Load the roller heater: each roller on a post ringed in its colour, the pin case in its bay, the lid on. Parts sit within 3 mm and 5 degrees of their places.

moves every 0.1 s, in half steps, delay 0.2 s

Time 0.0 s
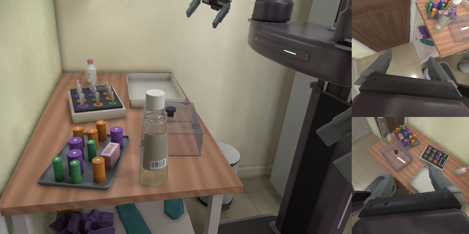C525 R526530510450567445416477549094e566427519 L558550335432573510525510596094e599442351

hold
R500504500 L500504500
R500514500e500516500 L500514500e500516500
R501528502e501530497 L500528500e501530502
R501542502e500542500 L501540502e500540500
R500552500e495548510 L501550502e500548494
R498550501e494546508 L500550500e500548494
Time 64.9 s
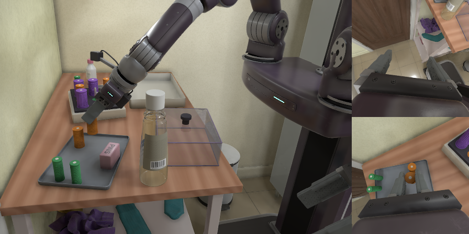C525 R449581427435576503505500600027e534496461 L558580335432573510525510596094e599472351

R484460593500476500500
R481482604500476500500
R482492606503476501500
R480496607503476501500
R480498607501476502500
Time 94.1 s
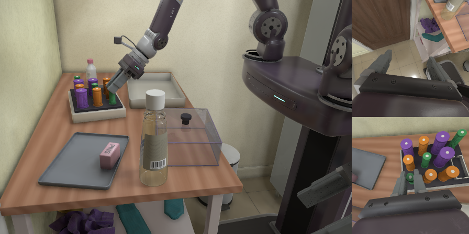C525 R452589482437573472460500592021e521485496 L558580335432573510525510596094e599471350

hold
hold
R501502502499500498510
R501496502
R501474502
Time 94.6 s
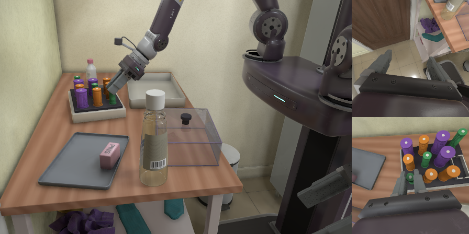C525 R452589482437573472460500592031e521485496 L558580335432573510525510596094e599471350

R504452494500498500500
R511442464502486499500
R514444431502472499516
R516464407501464497500
R520486393501460497500
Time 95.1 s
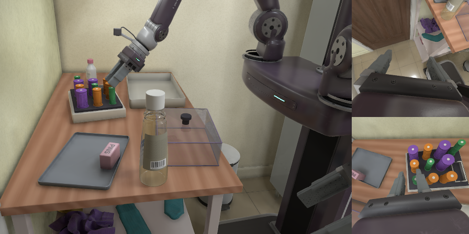C525 R453578475440573467451500587047e526476493 L558580335432573510525510596094e599471350

R522496386499460498500
R522498388499460498500
R524498388499460498500
R524498388499460498500
R524500388502460499500
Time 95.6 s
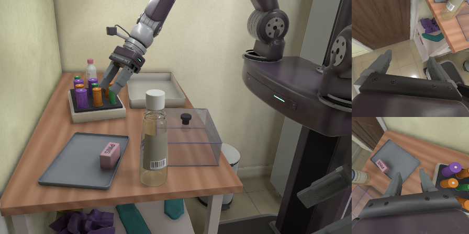C525 R458576445457575449423500564047e524476482 L558580335432573510525510596094e599471350

R525500390502460499500
R524506392499462498500
R522520399499462498500
R520544423500462500500
R514564450500466500500
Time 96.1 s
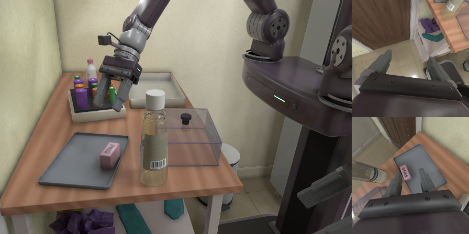C525 R464578416479576439406500533047e520482469 L558580335432573510525510596094e599471350

R508562476500478500500
R506546492
R504528499498498501500
R503516501
R501506502
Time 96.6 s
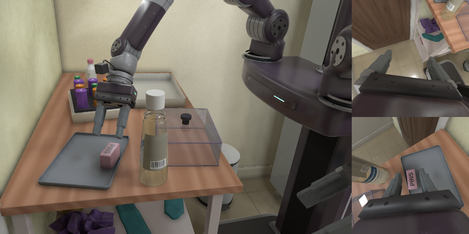C525 R466592409489577437401500517047e514494464 L558580335432573510525510596094e599471350

R501504502
hold
hold
hold
R501510502
R501524502
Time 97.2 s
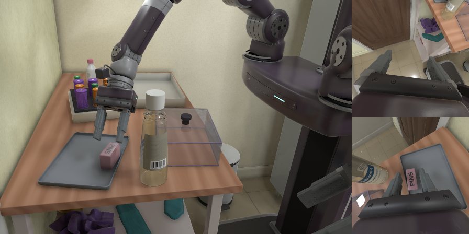C525 R466594408489576436401500517047e513495464 L558580335432573510525510596094e599471350

R501532502
R501532502501500502500
R503530503
R503522501
R501512502
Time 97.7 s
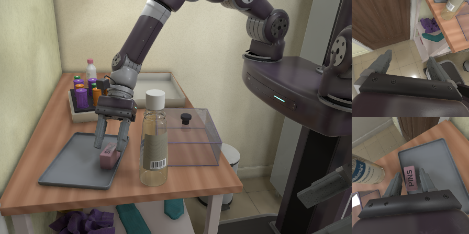C525 R466602408489577437401500517047e511501463 L558580335432573510525510596094e599471350

hold
hold
R501498502500500500476
hold
hold
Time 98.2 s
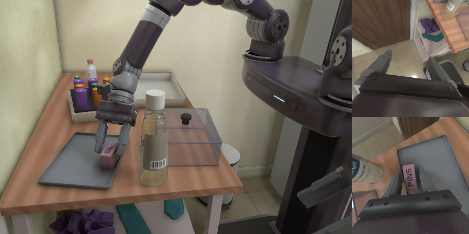C525 R466604408489577437401500517031e511503462 L558580335432573510525510596094e599471350

hold
R503496501
R503480501
R501456502500502500500
R500426506499508498500
R500404511497514497500
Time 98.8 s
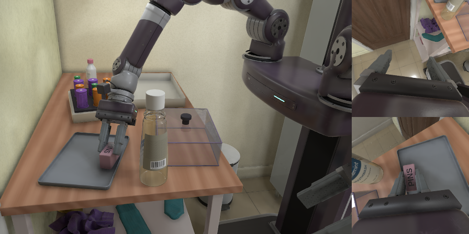C525 R466601408489577437401500517029e512499463 L558580335432573510525510596094e599471350

R497398520497518497500
R491404535497522497500
R482420557497524497500
R475444579497524497500
R472470595497524497500
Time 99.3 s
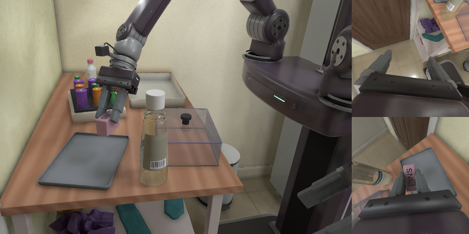C525 R464576414480576438406502533029e521480470 L558580335432573510525510596094e599471350

R469490604497524497500
R467498605497524497500
R467498605497524497500
R469500606497524499500
R469500606497524499500
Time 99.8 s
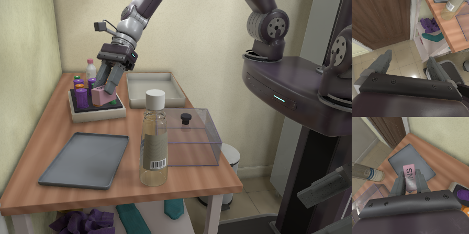C525 R456571439469574441415506553029e521476484 L558580335432573510525510596094e599471350

R469498606497526499500
R469498606497526499500
R469498604497524499500
R469498604497524499500
R469498606496524499500
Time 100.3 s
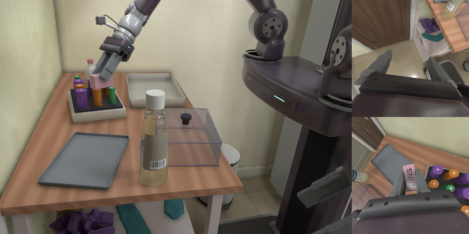C525 R447571468457573447430509570029e519477497 L558580335432573510525510596094e599471350

R469498606496524499500
R469498604497524499500
R469500604497526499500
R471504604496526501500
R471512599496524501500
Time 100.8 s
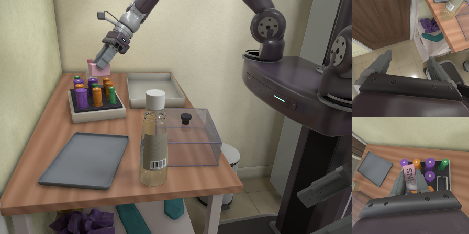C525 R439571496447572455447513584029e518481510 L558580335432573510525510596094e599471350

R480534575498518501500
R487554547498512501500
R495552521
R500540506501504502500
R502524499
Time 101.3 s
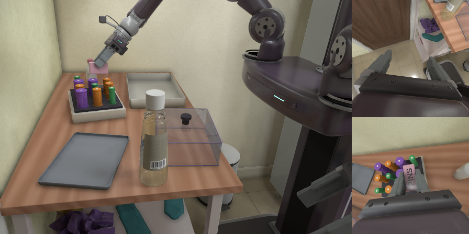C525 R433580516440571462461516591029e514491519 L558580335432573510525510596094e599471350

R502514499
R502508499
R502504499
hold
hold
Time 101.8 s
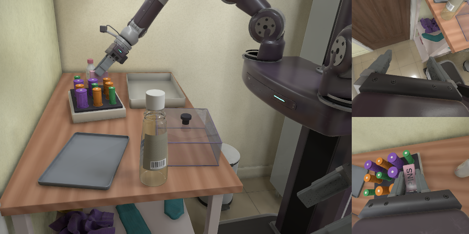C525 R433585516439571463462515591029e513494519 L558580335432573510525510596094e599471350

hold
hold
hold
R502498499
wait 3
R502508499
R502516499
R500516500
R502512499500500500500
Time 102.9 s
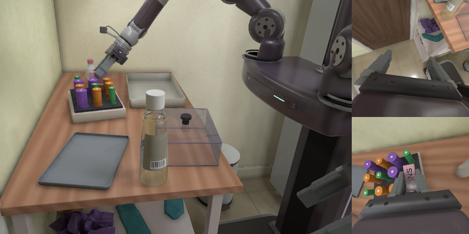C525 R433587515440571463462515591029e512495519 L558580335432573510525510596094e599471350

R505506502
R505500507
R505500509
R505500507502500499500
R503504503513500500500
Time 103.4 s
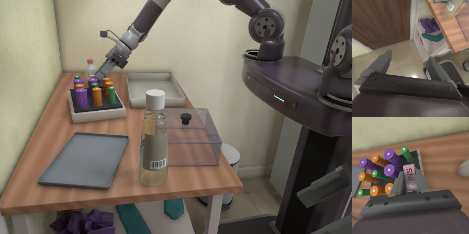C525 R433590516440571463462516591029e512497520 L558580335432573510525510596094e599471350

R501508497523500498500
R501512496525500498500
R500514494521498499500
R501512496
R499508498502500499500
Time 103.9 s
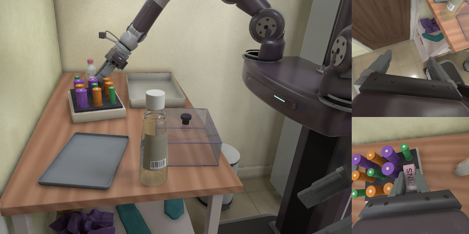C525 R433592515441576474462502593029e511495515 L558580335432573510525510596094e599471350

hold
hold
R502506499500500500500
hold
hold
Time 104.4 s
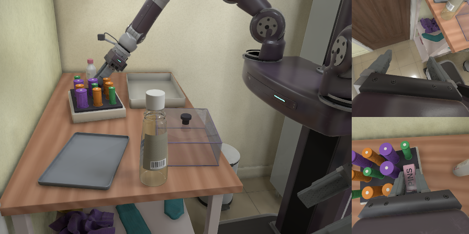C525 R433593515440577476462500593029e511496514 L558580335432573510525510596094e599471350

R502502499500500500510
R502494499500500500506
R500472500500500500500
R504450499500498500500
R517432488500490500500
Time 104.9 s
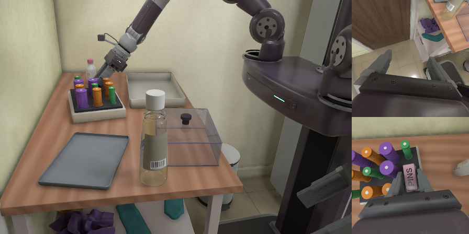C525 R433592514441577476462499593035e512494514 L558580335432573510525510596094e599471350

R532424472500482500519
R552444450500474500500e529442486
R570472429499466498500e524452483 Le499500503
R580492421499462498500
R582500420497460499500
